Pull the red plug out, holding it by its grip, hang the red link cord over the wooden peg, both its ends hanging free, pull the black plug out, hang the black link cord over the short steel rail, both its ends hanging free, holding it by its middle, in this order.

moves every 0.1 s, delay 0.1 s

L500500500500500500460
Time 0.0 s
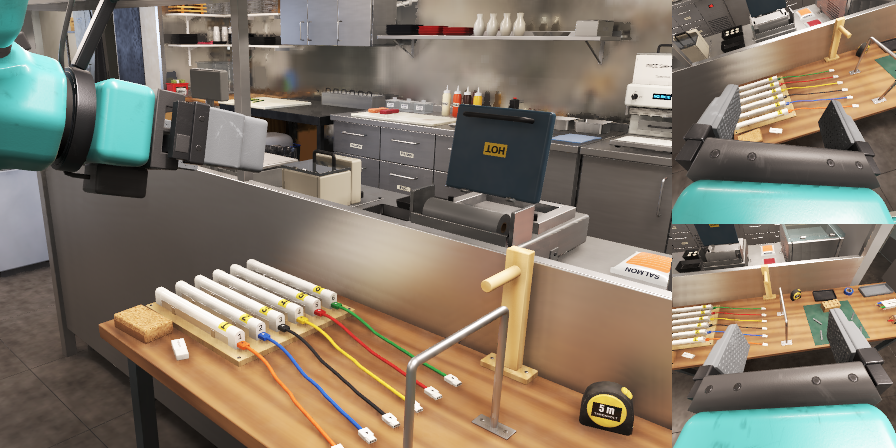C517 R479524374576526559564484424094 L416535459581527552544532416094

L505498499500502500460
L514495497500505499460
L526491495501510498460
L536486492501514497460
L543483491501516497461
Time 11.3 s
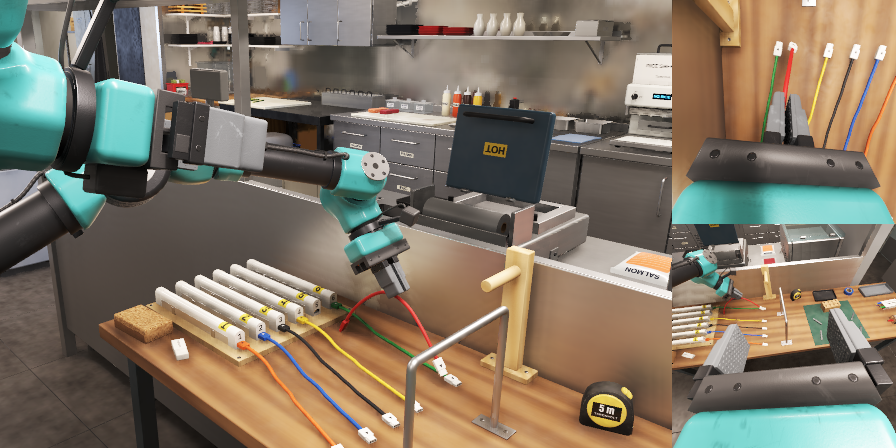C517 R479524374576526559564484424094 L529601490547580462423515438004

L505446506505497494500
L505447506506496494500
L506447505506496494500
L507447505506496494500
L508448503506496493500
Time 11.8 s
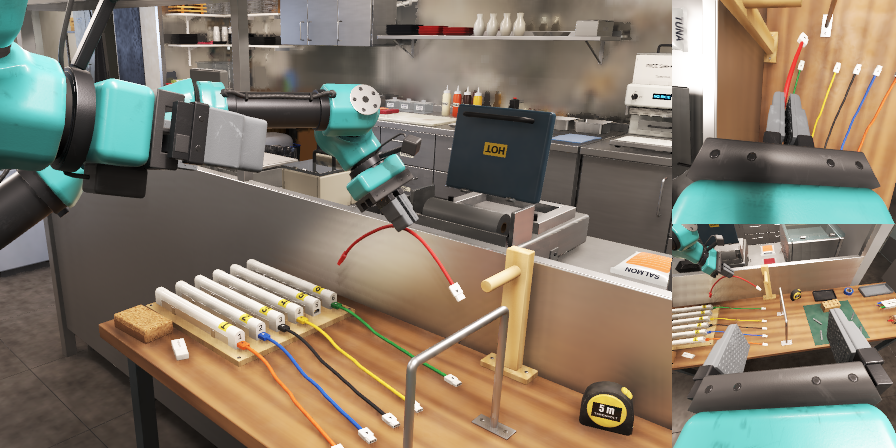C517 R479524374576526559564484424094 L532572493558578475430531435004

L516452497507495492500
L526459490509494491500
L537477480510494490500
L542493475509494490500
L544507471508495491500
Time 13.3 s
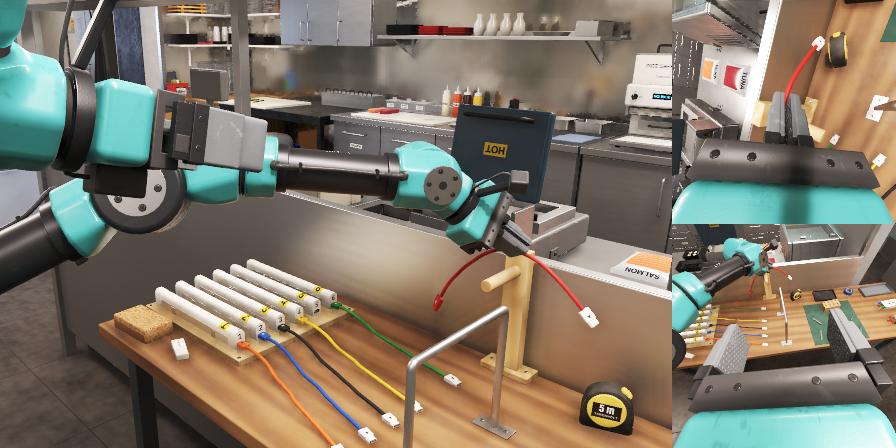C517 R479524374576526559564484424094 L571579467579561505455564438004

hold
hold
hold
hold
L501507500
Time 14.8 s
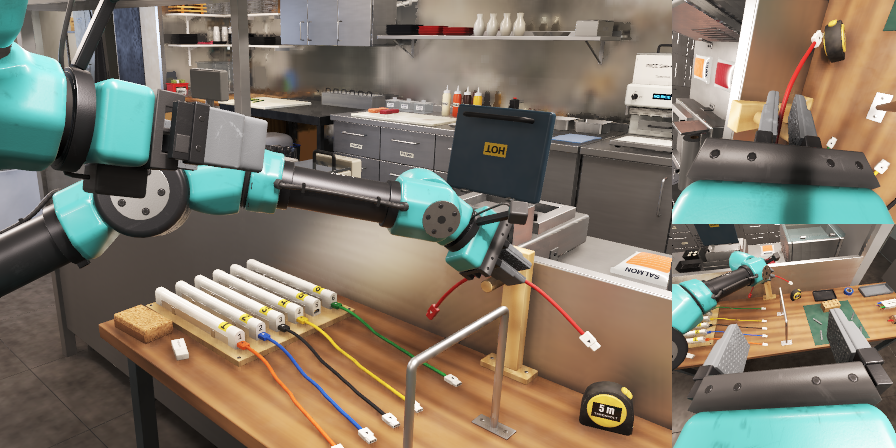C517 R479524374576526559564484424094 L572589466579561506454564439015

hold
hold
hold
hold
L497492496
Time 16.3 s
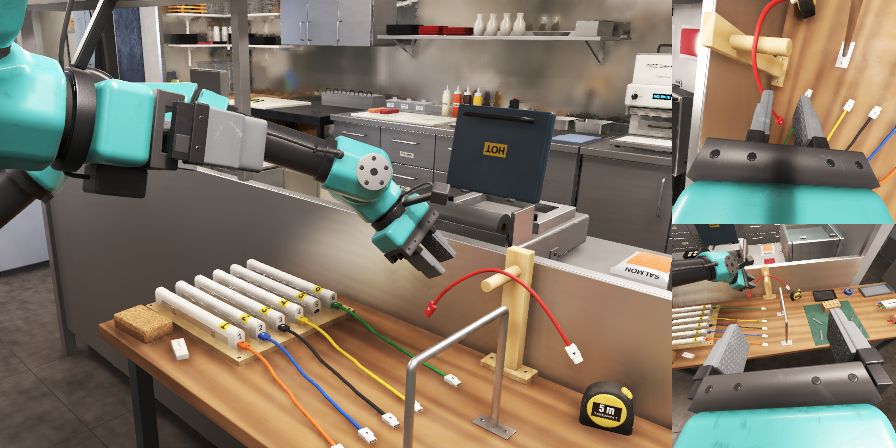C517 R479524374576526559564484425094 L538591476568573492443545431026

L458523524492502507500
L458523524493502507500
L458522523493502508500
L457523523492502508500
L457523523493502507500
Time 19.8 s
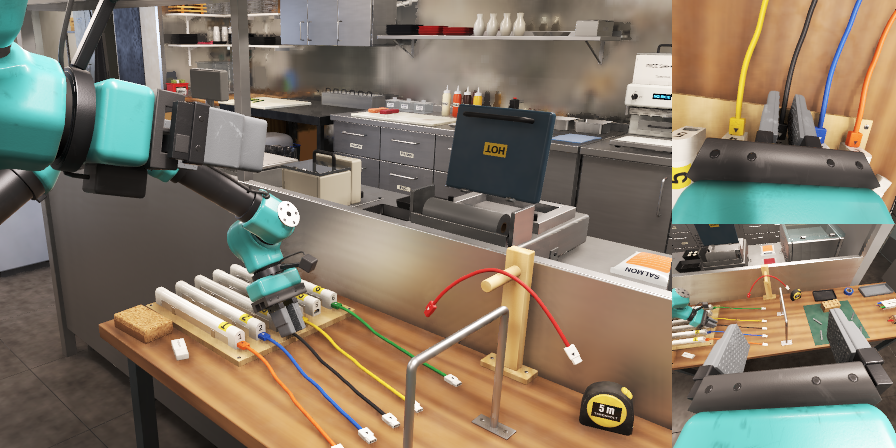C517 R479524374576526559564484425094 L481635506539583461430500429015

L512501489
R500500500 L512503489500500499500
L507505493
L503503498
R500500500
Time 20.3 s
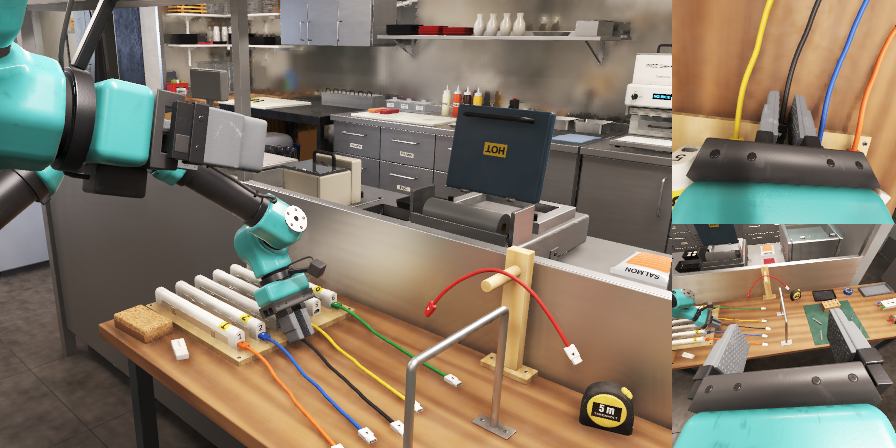C517 R479524374576526559564484424094 L486636502540583461430500429015

L500500500
hold
L500500500500500500510
hold
hold
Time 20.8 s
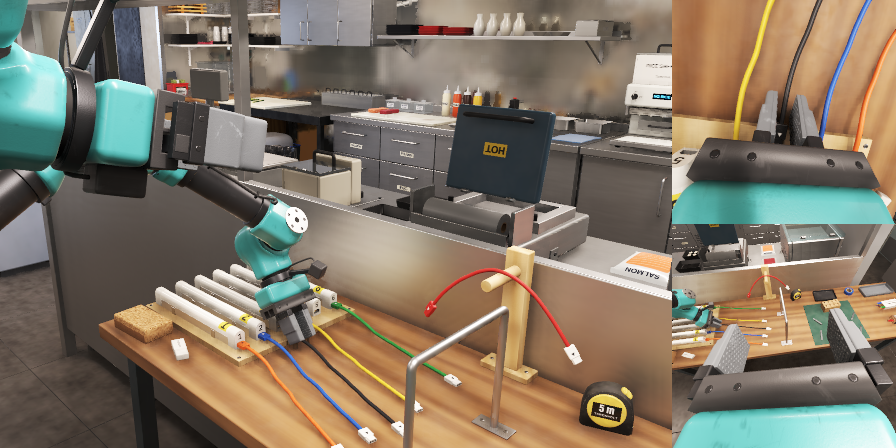C517 R479524374576526559564484424094 L486636502540583461430500429025

hold
L500498500
L502492498
L506486493500501500500
L514485481499503500500
L522488469499505499500
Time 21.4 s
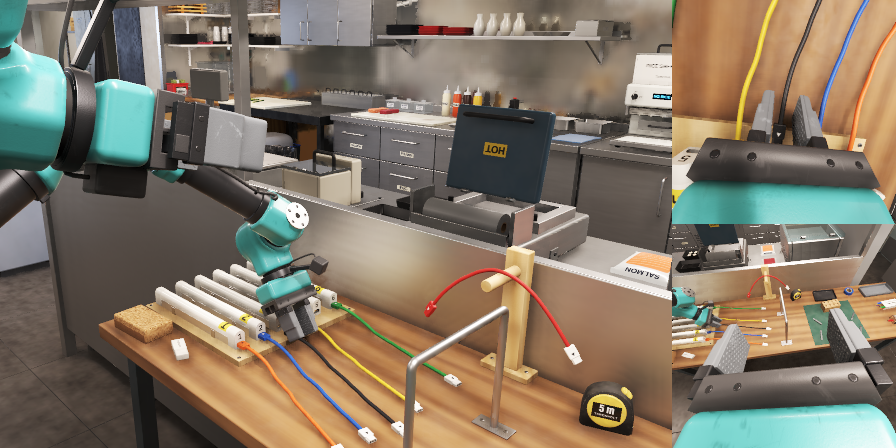C517 R479524374576526559564484424094 L488632500539583460429500430025

L526494462499507499500
L528497458498508498500
L527499460498508498500
L525498463498507499500
L519499471499506499500
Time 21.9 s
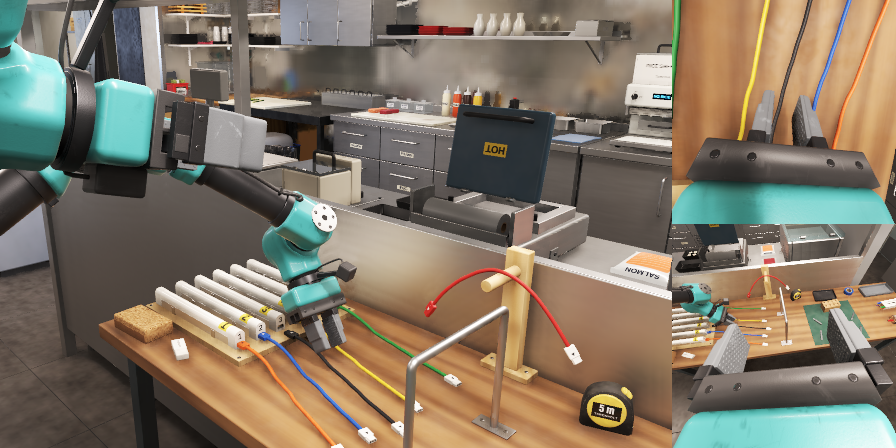C517 R479524374576526559564484424094 L502629479535581453420500440025

L512500481499504499500
L506499491
L502500497
hold
hold
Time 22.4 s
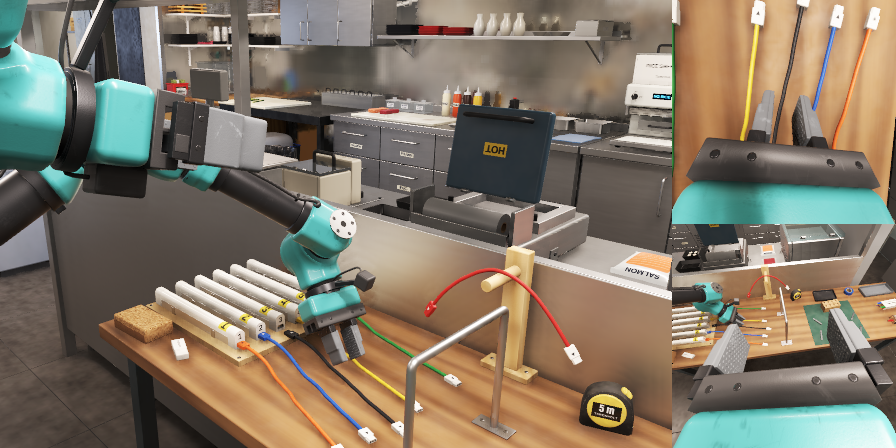C517 R479524374576526559564484424094 L506629471534580450417500444025

L500506500500501500500
L499513500
L499516500500501500500
L499516501500502500500
L500514500
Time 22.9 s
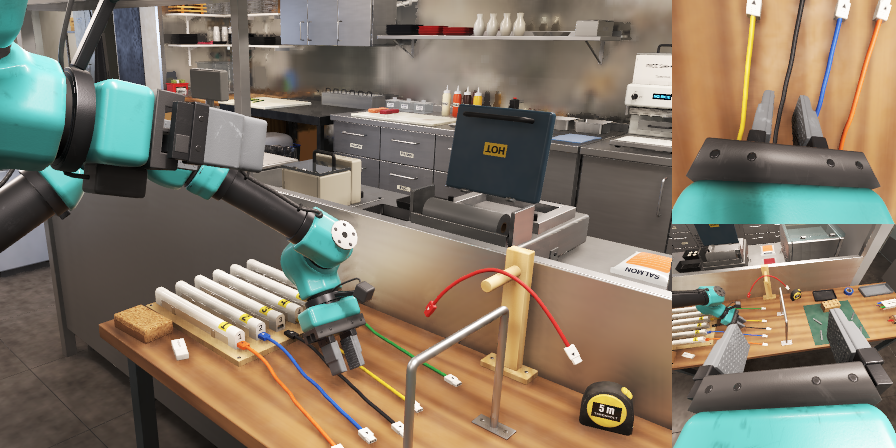C517 R479524374576526559564484424094 L506635471533580450416500446025

L500511500
hold
L500503500500500500475
hold
hold
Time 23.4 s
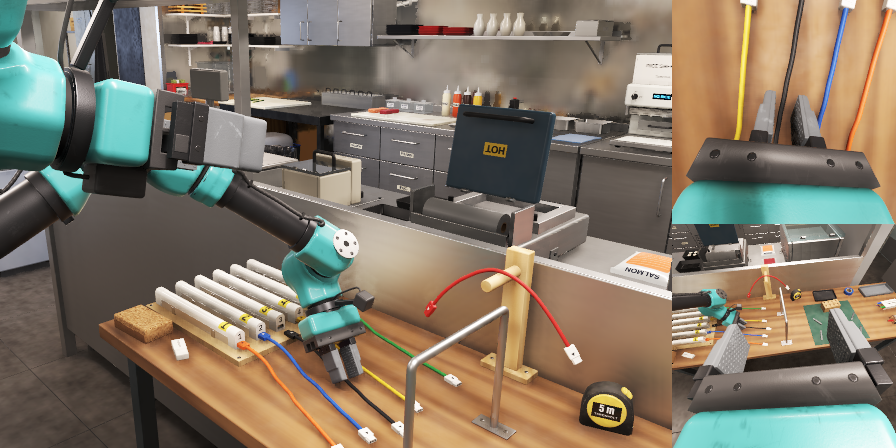C517 R479524374576526559564484424094 L506638471532580449416499446012

hold
hold
L501503500
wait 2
L501501500
L501494500
L501484499
L501469497500499500500
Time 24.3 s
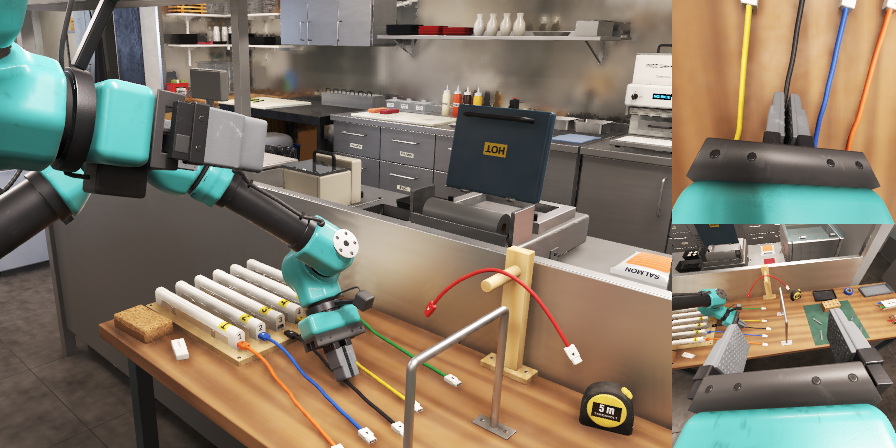C517 R479524374576526559564484424094 L506636471532580449416500446005

L502459495500498500500
L504454493
L505452491500498500500
L505449490
L504449490500498500500
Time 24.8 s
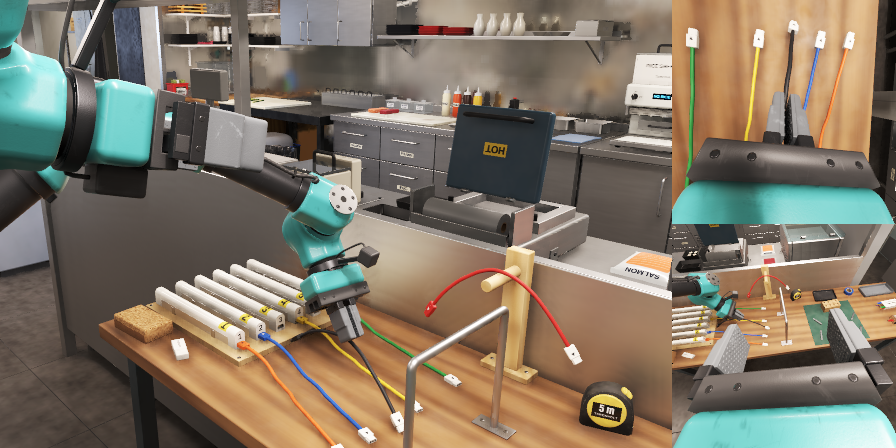C517 R479524374576526559564484424094 L508612468534580451418500443005

L505452490499498500500
L505451490499498500500
L505451490500497500500
L505449490
L505451490500498500500
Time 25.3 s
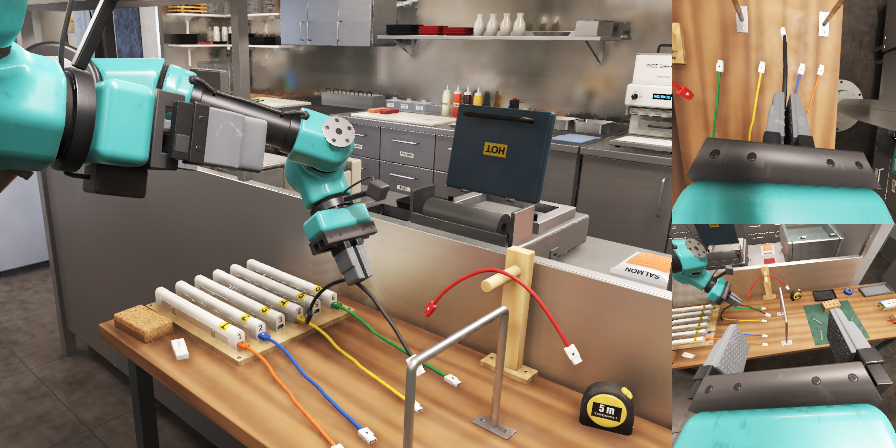C517 R479524374576526559564484424094 L511585462536580452420500439005

L505452490499498500500
L507452488499497500500
L510454485500497500500
L517462477500497499500
L524474470500496500500
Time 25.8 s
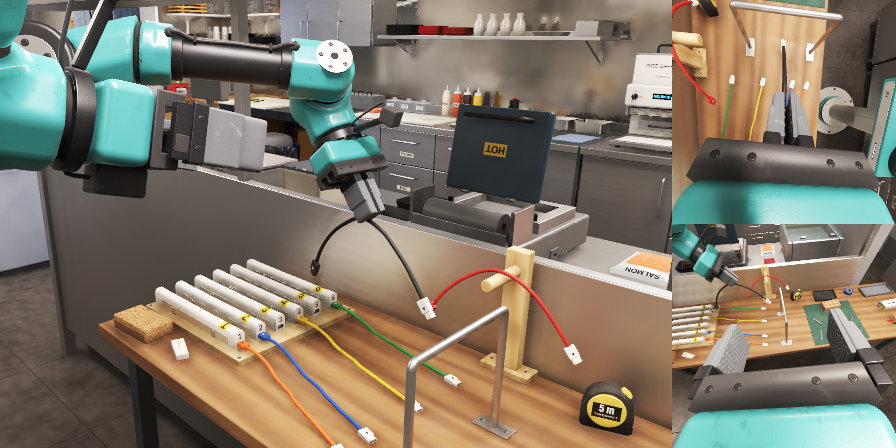C517 R479524374576526559564484424094 L515559455539580454424500436005

L530488465500496500500
L532500463500497500500
L533510463500497499500
L532516465500497499500
L530524468500497500500
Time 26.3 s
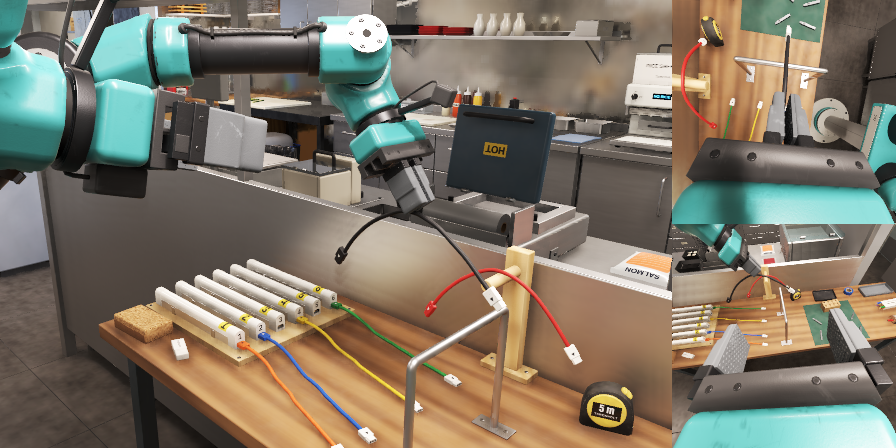C517 R479524374576526559564484424094 L531557436542580457428500431005

L526531472500498500500
L522535478
L517536482
L512530488
L508520493
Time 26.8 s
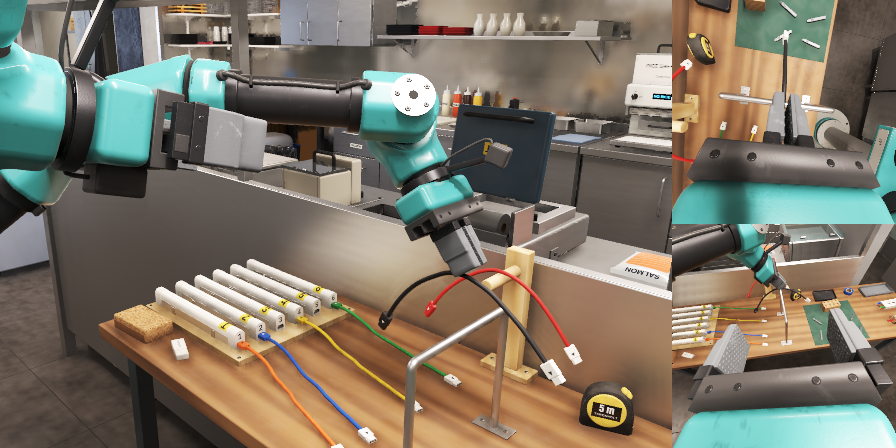C517 R479524374576526559564484424094 L544574423542580458429500429005

L504509497
hold
hold
hold
hold
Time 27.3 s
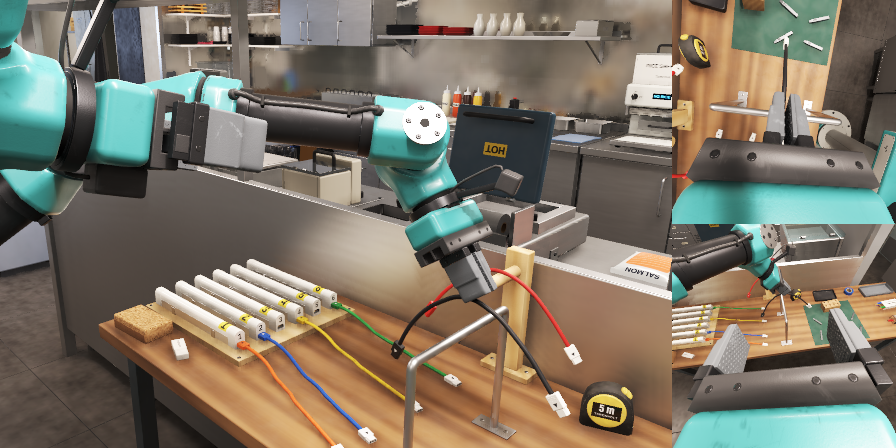C517 R479524374576526559564484424094 L545578422542580458429500429005

hold
hold
L500507500500499500500
L501514499
L501518499
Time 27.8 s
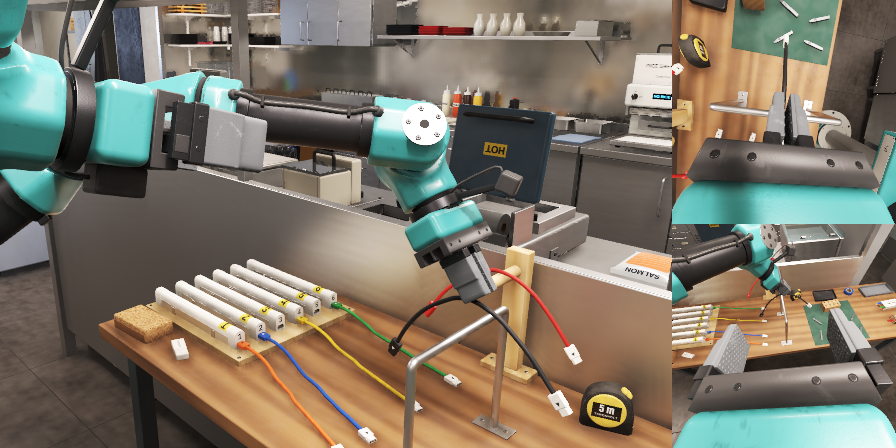C517 R479524374576526559564484424094 L545580421543580458430500429005

L500518499
L500516500
L500511500
L500505500
L500501499499500500510
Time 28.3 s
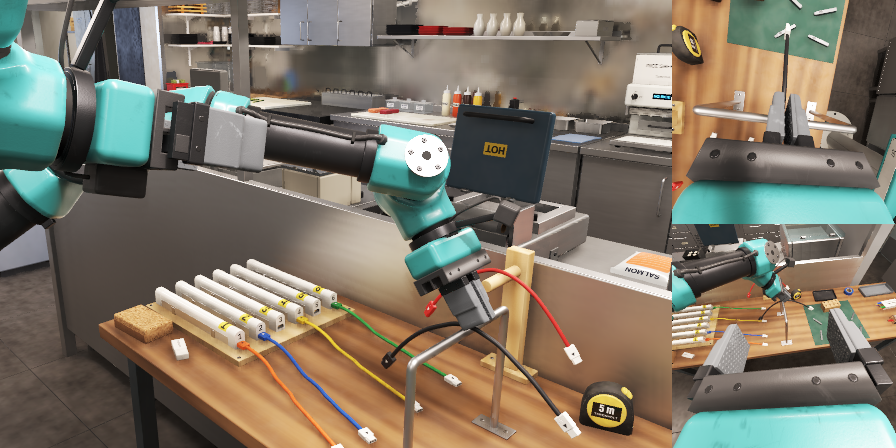C517 R479524374576526559564484424094 L545588421543580458430500429005

hold
hold
hold
hold
hold
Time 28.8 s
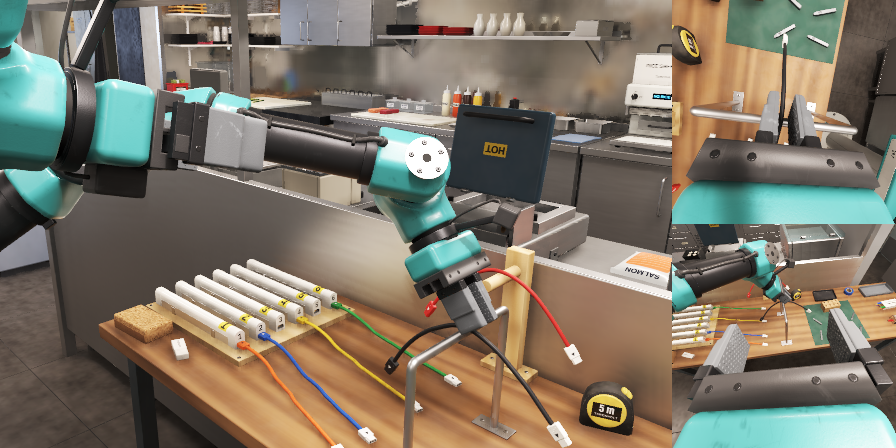C517 R479524374576526559564484424094 L546588421543580457430499429015

hold
hold
L500491500
L499480501
L498467500
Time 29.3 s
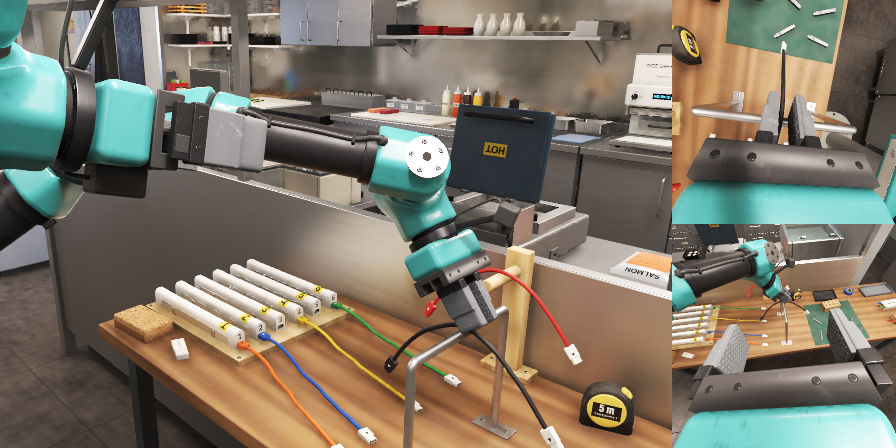C517 R479524374576526559564484424094 L545585421543580457430499429015

L494459499500500500540
L481459498500500500540
L469464498500500500540
L463466497500500500540
L464471496500500500540
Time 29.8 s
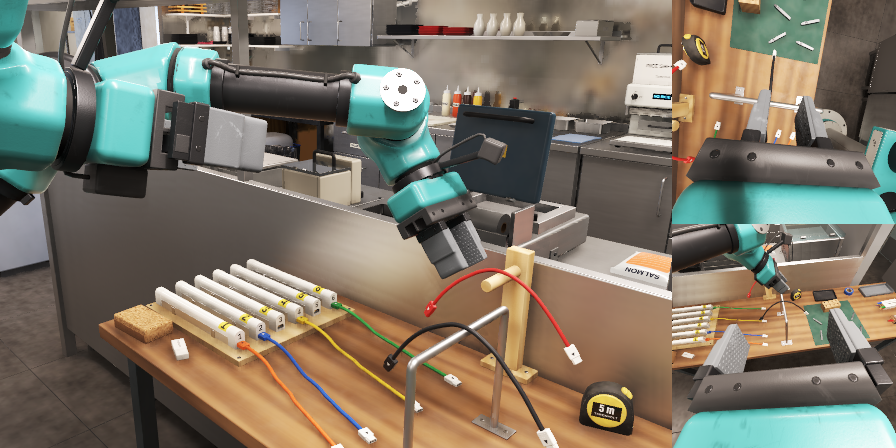C517 R479524374576526559564484425094 L535565420543580457430500428041

L472478497500500500540
L481486498500500500540
L491494499
hold
hold
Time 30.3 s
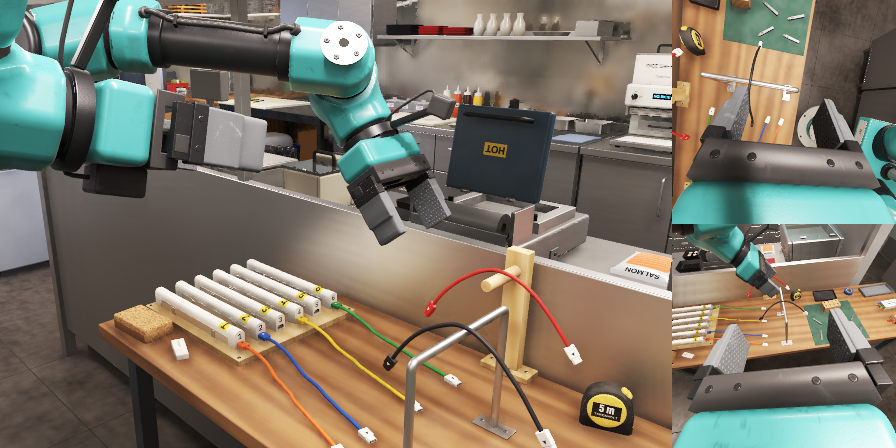C517 R479524374576526559564484424094 L524556419544579458430500428086

hold
L500500500
hold
hold
hold
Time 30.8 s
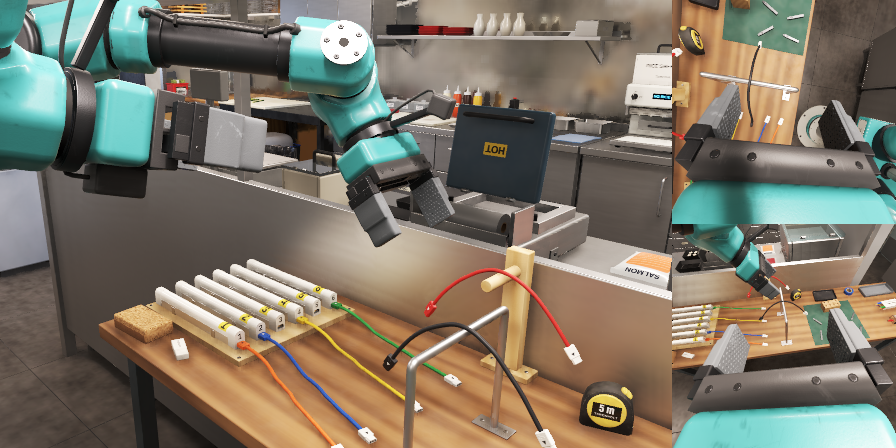C517 R479524374576526559564484424094 L524556419544579458430500428094

hold
hold
hold
hold
hold
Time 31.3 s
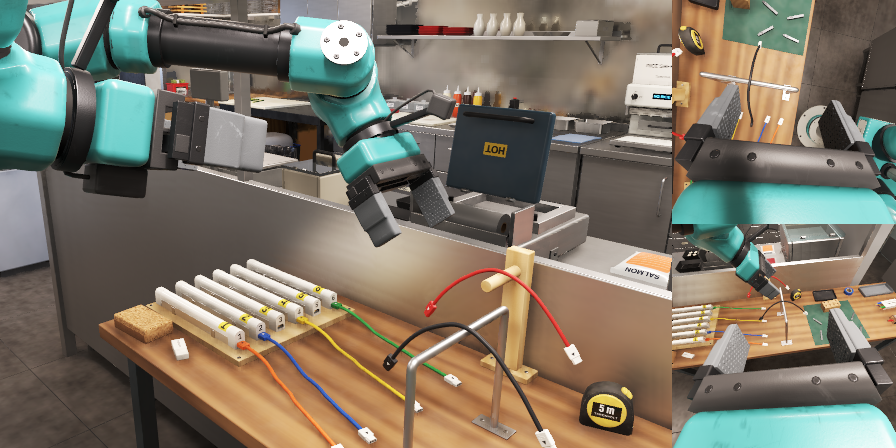C517 R479524374576526559564484424094 L524556419544579458430500428094

done
